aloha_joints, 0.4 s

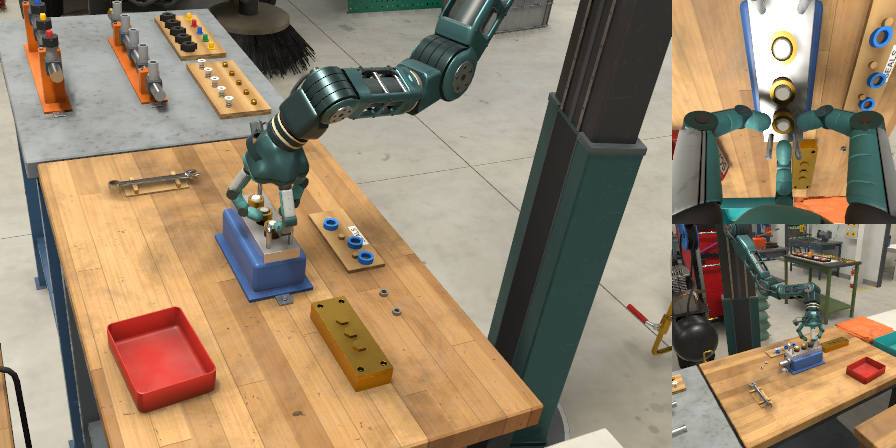R joints -40 31 71 -32 -78 -128, 510 278 108, -1 -2 -100, -98 22 0, 34, tips 0 -25 136, 22 13 137, -21 12 137. Torso joints 837. Base. Camera 582 1321 807, -14 -82 -55, -99 10 9
[-0.689, 0.543, 1.242, -0.557, -1.360, -2.242, 0.23, 0.000, -0.025, 0.136, 0.022, 0.013, 0.137, -0.021, 0.012, 0.137, 0.837, 0.000, 0.000, 0.000]

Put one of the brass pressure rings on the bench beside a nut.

[-0.684, 0.526, 1.220, -0.553, -1.312, -2.205, 0.23, 0.000, -0.025, 0.136, 0.021, 0.012, 0.136, -0.021, 0.012, 0.137, 0.837, 0.000, 0.000, 0.000]
